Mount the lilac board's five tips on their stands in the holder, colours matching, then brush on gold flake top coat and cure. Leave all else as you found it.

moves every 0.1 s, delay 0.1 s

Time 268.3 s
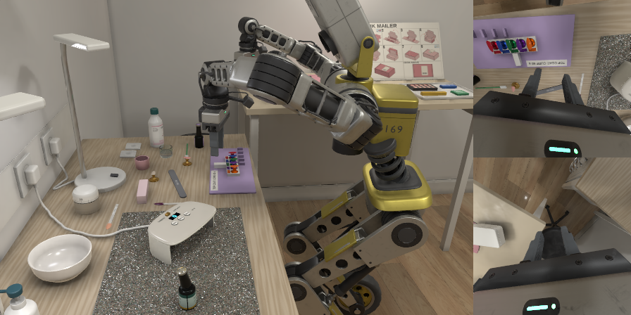C524 R509599637500600500438500422035e570575659 L484611498501600504469504405042e517547436

L496498447500516500500e523518463
L496498448501516500500e524519466
L496498448501516500500e524520470
L496498448501516500500e524520474
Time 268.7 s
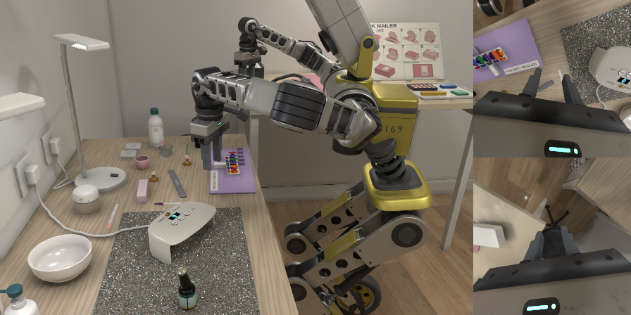C524 R509599637500600500438500422035e570575659 L482610476502600506447506415042e528555421

L496498448501516500500e523519478
L496498447501516500500
L496498447501516500500
L495498448501516500500
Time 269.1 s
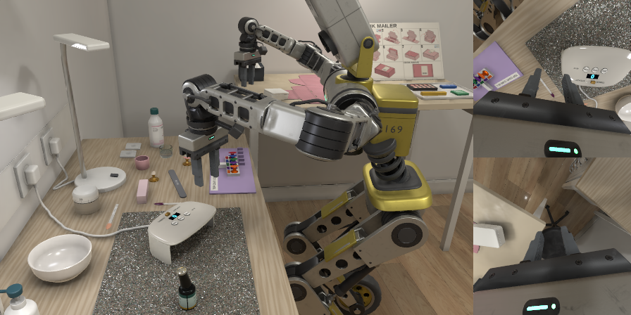C524 R509599637500600500438500422035e570575659 L480610456504600507431508428042e538564412

L495498448500516500500
L496498448501516501500
L496498447501516501500
L496498447501516501500e506503497
